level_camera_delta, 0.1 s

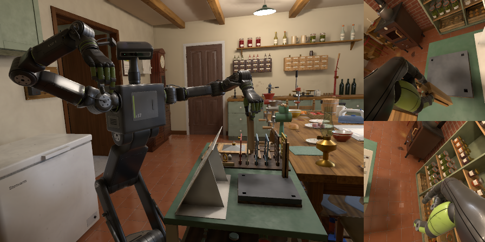R -248 27 807, 0 100 0, 71 0 -70, 22, tips 15 21 124, 15 72 125, 6 43 74, -10 40 66, -21 39 60. L 326 198 1178, -3 100 0, -29 -1 96, 10, tips 15 -29 125, 16 -63 126, 6 -44 68, -10 -41 61, -22 -40 55. Base. Camera 514, -1 17 99, 100 4 0

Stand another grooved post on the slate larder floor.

R500500500500500500500t500500500i500500500m500500500r500500500l500500500 L479517441500515499490t501495499i500505499m500500500r500500500l500500500 B500500500
